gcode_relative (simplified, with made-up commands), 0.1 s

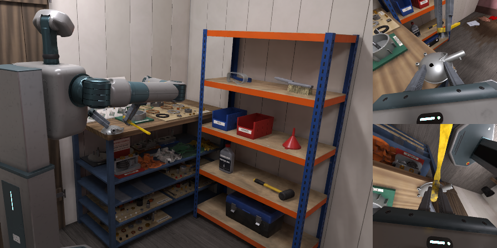R 598 60 955, -25 43 -87, -97 -10 23, 21. L 558 189 906, 47 -60 -65, -78 -62 1, 58. Base. Camera -822 -1152 1470, 84 47 -28, 50 -86 4

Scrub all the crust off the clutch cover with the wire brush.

T1 G91 G1 X0.0 Y0.0 Z0.0 A0.0 B0.0 C0.0 S0.3
T2 G91 G1 X0.0 Y0.0 Z0.0 A0.0 B0.0 C0.0 S57.5
